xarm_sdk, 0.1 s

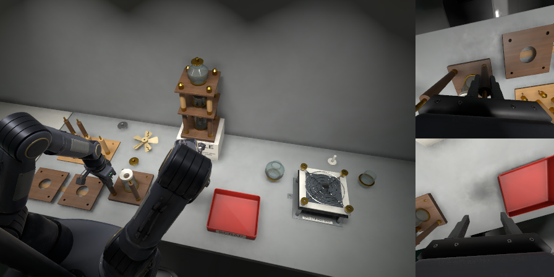R 382 -278 981, 1 0 -100, -23 -97 0, 72. L 355 78 923, 0 0 -100, 27 96 0, 21. Base. Camera -119 -472 1887, 63 15 -77, 21 -98 -2
right.set_servo_cartesian([381.9, -278.3, 980.9, -179.7, -0.3, -13.5])
right.set_gripper_position(554)
left.set_servo_cartesian([355.1, 77.6, 923.1, 179.8, 0.0, 164.5])
left.set_gripper_position(165)
base.move(0.0, 0.0, 0.0)

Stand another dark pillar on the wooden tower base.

right.set_servo_cartesian([382.1, -278.4, 980.6, -179.8, -0.3, -13.5])
left.set_servo_cartesian([354.8, 77.6, 921.8, 179.7, 0.0, 159.0])
left.set_gripper_position(2)
base.move(0.0, -0.1, 0.0)
